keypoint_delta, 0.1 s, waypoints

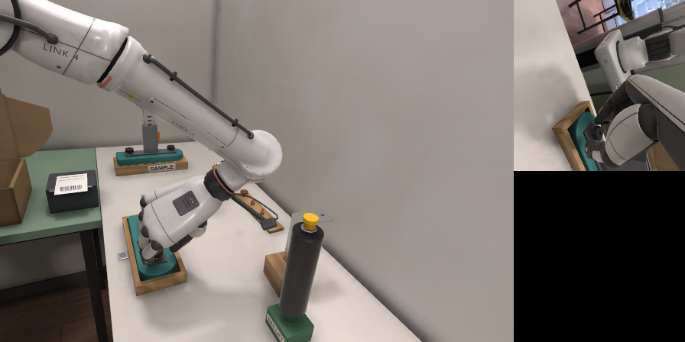R -160 429 500, -37 85 37, -71 0 -70, 14, tips 21 34 176, 22 91 179, 9 47 115, -14 60 80, -30 59 73. Base. Camera 494, 4 40 91, 99 -10 0

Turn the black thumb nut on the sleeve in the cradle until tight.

R475500515497500497503500503t500500500i500499500m500500502r499500500l500500500 B500500500
